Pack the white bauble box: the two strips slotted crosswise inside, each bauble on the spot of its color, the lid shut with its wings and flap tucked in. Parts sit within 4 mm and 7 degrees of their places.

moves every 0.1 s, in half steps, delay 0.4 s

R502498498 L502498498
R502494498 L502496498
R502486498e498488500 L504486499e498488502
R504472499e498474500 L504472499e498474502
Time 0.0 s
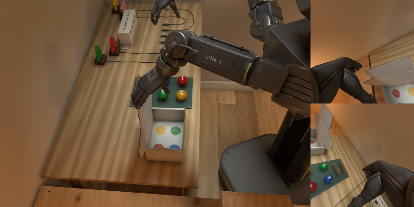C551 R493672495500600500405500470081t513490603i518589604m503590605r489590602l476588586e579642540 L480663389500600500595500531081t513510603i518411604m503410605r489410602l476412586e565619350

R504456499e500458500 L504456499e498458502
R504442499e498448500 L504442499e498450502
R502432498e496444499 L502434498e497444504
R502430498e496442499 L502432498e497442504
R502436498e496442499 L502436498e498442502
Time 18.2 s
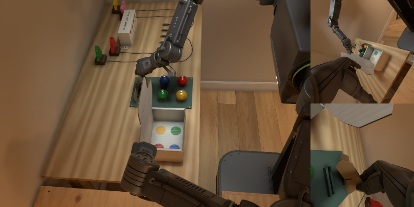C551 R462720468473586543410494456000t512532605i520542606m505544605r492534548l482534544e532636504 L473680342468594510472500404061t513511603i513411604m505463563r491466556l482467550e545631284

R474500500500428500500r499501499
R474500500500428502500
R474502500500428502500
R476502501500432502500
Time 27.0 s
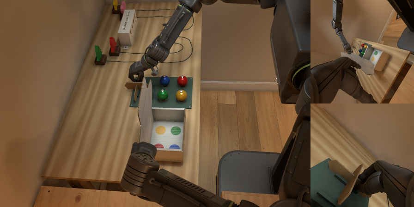C551 R455734471492600501401492511001t512532605i521545606m505546606r491534556l482533550e532646502 L473680342468594510472500404061t513511603i513411604m505463563r491466556l482467550e545632284

R502498500m500497498
R502482500l501500498
R502464500r500500498l501500498e497472506
R504442501t501512496r500500498
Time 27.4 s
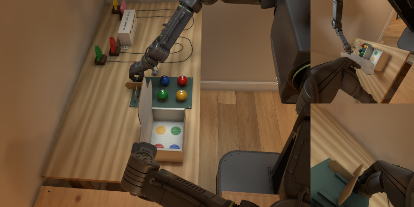C551 R455734471492600501401492511000t512532605i521543606m505544604r491534554l482533549e532646502 L473680342468594510472500404061t513511603i513411604m505463563r491466556l482467550e545632284

R510428499
R531422492r500500498l500500498
R559426480
R589438468e535460543
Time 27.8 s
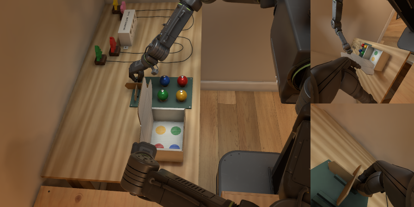C551 R455730471492600501401492511000t513532605i521543606m506544604r492533552l483533547e533643503 L473680342468594510472500404061t513511603i513411604m505463563r491466556l482467550e545632284

R613452459t503512496m499495498r500501498l500501498e537470541
R627460455500500498500
R632466451
R629468441
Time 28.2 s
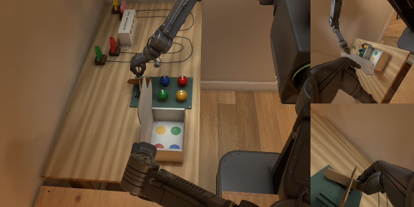C551 R463718468492600501401492511000t511533605i521542606m506545605r492533550l482533545e537636509 L473680342468594510472500404061t513511603i513411604m505463563r491466556l482467550e545632284

R619472427t504512496r500501499l500501499e500500500
R591478405e468502471
R560484385e438512437
R526492366e417516410
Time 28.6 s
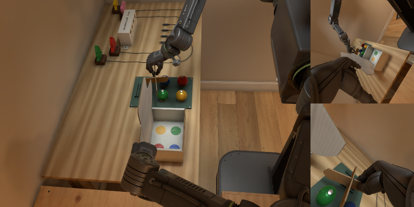C551 R482712460492600501401492511000t511533605i521542606m505545605r492534549l482534543e543634515 L473680342468594510472500404061t513511603i513411604m505463563r491466556l482467550e545631284

R505496357r500501499e407510380
R496498354e406484362
R491500358e412462343
R488502365e430462347
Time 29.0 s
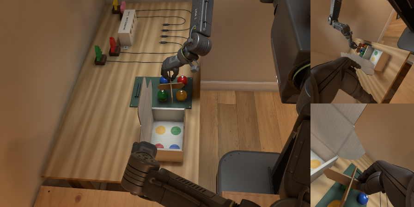C551 R494709444493600501401493511000t512533605i521542606m505545605r492535548l482535543e535635508 L473680342468594510472500404061t513511603i513411604m505463563r491466556l482467550e544632284

R484504379e451482366
R483510401e470502395
R484512427t505512496m500494497
R490510456
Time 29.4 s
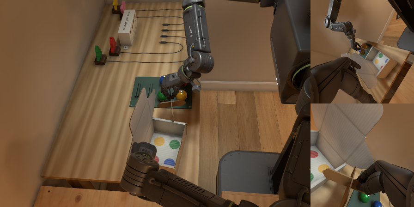C551 R492709420493600502401493511000t512533605i521542606m505545605r492536547l482535542e521631485 L473680342468594510472500404061t513511603i513411604m505463563r491466556l482467550e545632284

hold
hold
hold
hold
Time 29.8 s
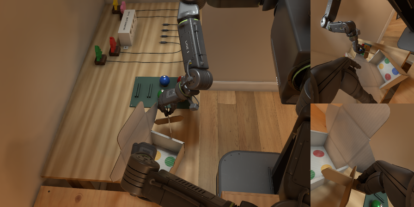C551 R489711407493600502401493511000t512533605i521542606m506545605r492536547l482535542e517632470 L473680342468594510472500404061t513511603i513411604m505463563r491466556l482467550e545632284

R504498503 L495512505498504500500t500497501i500503501
R507496505m499493496 L488526511498510498500t500492501i500508501
R511494508 L482542516497514496500t500489501i500511501
R515494510 L479550519497516494500t500488500i500512500
R517492510 L477554519497518494500t500489500i500512500
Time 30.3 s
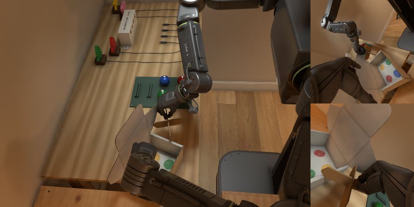C551 R489711406493600501401493511000t512533605i521542606m506545605r492536547l482535542e517633469 L473680342468594510472500404061t513511603i513411604m505463563r491466556l482467550e544632284

R517492510 L477554521497518494500t500488500i500513500
R517492510 L477556519497520494500t500486500i500513500
R519492511 L477556519497518496500t500495500i500503500l500500499
R520488517 L482560516497514496500t500492499i500506499m500500498r500500498l500500498
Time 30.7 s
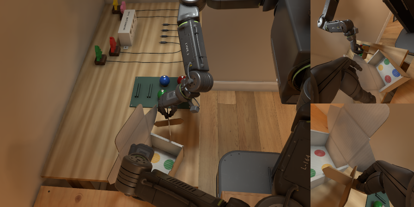C551 R490711406493600501401493511000t512532605i521542606m506545604r492536547l482535542e517632471 L470686344471595511465500406042t513498604i513424605m505463563r491466556l482467550e537634288

R523484525e505482521 L488564513498510498500t499500500i500503500m499500500r500499500l500500499e463522535
R525480536e505464521 L495566507t500497500m500500501l500500501
R529478540e506448517 L499568504t500500501m500500501r500500501l500500501
R529476542e507442519 L502568502t500494499i500506499m500500499r500500499l500500499
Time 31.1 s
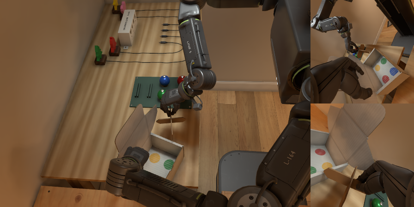C551 R492710408493600501401493511000t512532605i521542606m506545604r492536547l482535542e517631472 L466696347476596512456500410024t513486605i513436605m505463563r491467556l482467550e530638294

R528476544e510440515 L502570500t500499500i500501500m500500499r500501500l501500500
R525478540e509438505 L502564500t500495499i500505499r500500499
R521482535e510440503 L504556503t500501500i500497500m500500501r500500501l500500501
R517486524e506456497 L504536501
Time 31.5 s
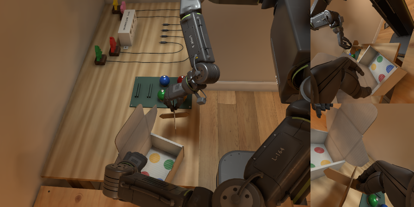C551 R496707413493600501401493511000t512532605i521542606m506545604r492536547l482535542e518625475 L465707348477597513453500412020t513484605i513439605m505463563r492466556l482467550e527642298

R510492515
R505496507 Li499499501
hold
L502498502
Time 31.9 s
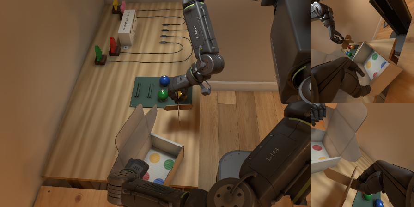C551 R500703419493600501401493511000t512532605i521542606m506545604r492536547l482535542e520616476 L465717348477597513453500412016t513481604i513442605m505463562r492466555l482467550e526646300

Rt505512495i498496498
Rt506516494i498494498m498492496 L502502502t500496501i500506500
Rm498492495 L502510502i500507500
Rt505517494 L504520503t500495500i500507499
